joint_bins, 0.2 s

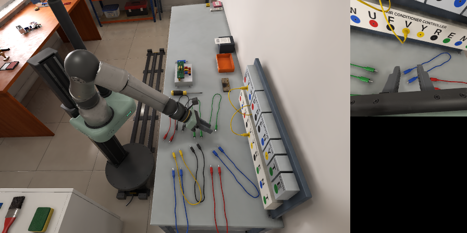R joints 16 36 40 122 -157 27 -64, 610 187 959, 74 29 -61, 56 -77 31, 33. Torso joints 532. Base. Camera 809 -284 1710, -39 48 -79, 84 53 -10

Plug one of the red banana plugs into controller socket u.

164 125 142 124 130 78 95 76 128 128 128 128
